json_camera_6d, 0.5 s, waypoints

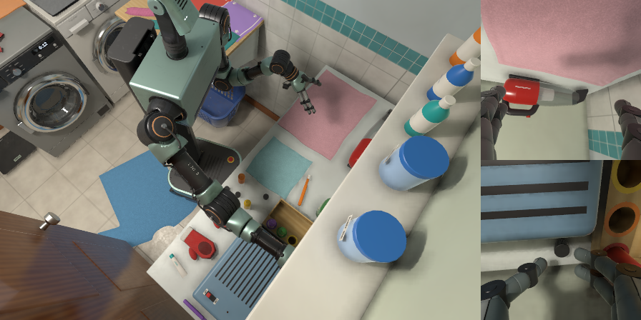R 231 424 1032, 17 42 89, 62 -75 23, 32, tips 0 -25 146, 12 24 146, -12 24 147. L 325 -275 1201, 72 47 51, 33 -88 35, 126, tips 0 75 145, 12 -74 147, -12 -74 147. Base. Camera 2033, 0 -37 -93
{"right": {"position": [0.231, 0.424, 1.032], "rotation": [-0.762, -0.518, 0.390, 0.625, -0.746, 0.229], "gripper": 0.032, "thumb": [0.000, -0.025, 0.146], "index": [0.012, 0.024, 0.146], "middle": [-0.012, 0.024, 0.147]}, "left": {"position": [0.325, -0.275, 1.201], "rotation": [-0.609, 0.087, 0.789, 0.325, -0.879, 0.348], "gripper": 0.126, "thumb": [0.000, 0.075, 0.145], "index": [0.012, -0.074, 0.147], "middle": [-0.012, -0.074, 0.147]}, "base": [0.000, 0.000, 0.000]}

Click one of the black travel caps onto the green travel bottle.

{"right": {"position": [0.234, 0.432, 1.055], "rotation": [-0.761, -0.517, 0.391, 0.625, -0.747, 0.229], "gripper": 0.032, "thumb": [0.000, -0.024, 0.146], "index": [0.012, 0.024, 0.146], "middle": [-0.012, 0.023, 0.147]}, "left": {"position": [0.325, -0.275, 1.201], "rotation": [-0.609, 0.086, 0.789, 0.325, -0.880, 0.347], "gripper": 0.126, "thumb": [0.000, 0.075, 0.145], "index": [0.012, -0.074, 0.147], "middle": [-0.012, -0.074, 0.147]}, "base": [0.000, 0.000, 0.000]}
